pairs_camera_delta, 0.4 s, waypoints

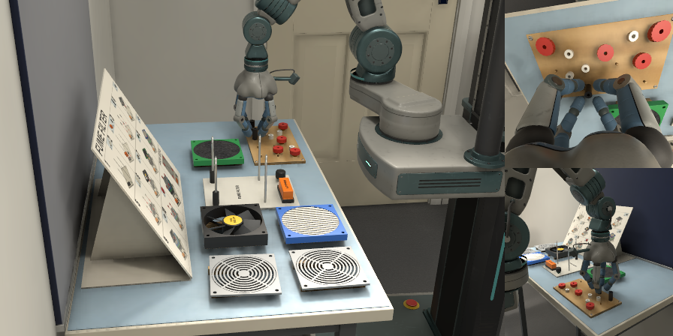R 6 -103 1716, -2 90 44, -69 30 -65, 28, tips 0 -24 158, 24 0 158, 0 23 157, -24 0 158. Base. Camera 696, 1 -90 -44

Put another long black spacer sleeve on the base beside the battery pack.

position x=+0 y=+0 z=+0 grip=-12 thumb thumb_x=+0 thumb_y=+8 thumb_z=+0 index index_x=-7 index_y=+0 index_z=+0 middle middle_x=+0 middle_y=-6 middle_z=+1 ring ring_x=+7 ring_y=+0 ring_z=+0 | base forward=+0 left=+0 turn_left=+0.0
